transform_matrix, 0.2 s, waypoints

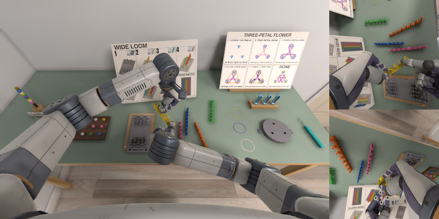R 441 -23 101, 92 -27 -28, -16 38 -91, 8, tips 15 31 124, 15 64 125, 6 43 66, -9 40 59, -20 35 61. L 513 2 114, -22 46 -86, -45 73 50, 0, tips 15 -37 124, 17 -54 126, 7 -44 66, -10 -40 59, -21 -40 54. Base. Head 0 53. Camera 124 0 633, 61 0 -80, 0 -100 0
right matrix: -0.352 -0.162 0.922 0.441 -0.885 0.378 -0.271 -0.023 -0.305 -0.911 -0.277 0.101; gripper: 0.008; thumb: 0.015 0.031 0.124; index: 0.015 0.064 0.125; middle: 0.006 0.043 0.066; ring: -0.009 0.040 0.059; little: -0.020 0.035 0.061
left matrix: -0.864 -0.455 -0.215 0.513 -0.501 0.735 0.457 0.002 -0.050 0.503 -0.863 0.114; gripper: 0.000; thumb: 0.015 -0.037 0.124; index: 0.017 -0.054 0.126; middle: 0.007 -0.044 0.066; ring: -0.010 -0.040 0.059; little: -0.021 -0.040 0.054
base: 0.000 0.000 0.000
head: 0.000 0.921

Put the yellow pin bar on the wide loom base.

right matrix: -0.352 -0.162 0.922 0.441 -0.885 0.378 -0.272 -0.023 -0.304 -0.912 -0.276 0.101; thumb: 0.014 0.032 0.124; index: 0.014 0.067 0.125; little: -0.019 0.034 0.062
left matrix: -0.864 -0.454 -0.216 0.513 -0.501 0.735 0.458 0.002 -0.050 0.504 -0.863 0.114; thumb: 0.016 -0.045 0.122; index: 0.018 -0.045 0.123; middle: 0.007 -0.044 0.064; ring: -0.010 -0.041 0.058; little: -0.021 -0.041 0.052
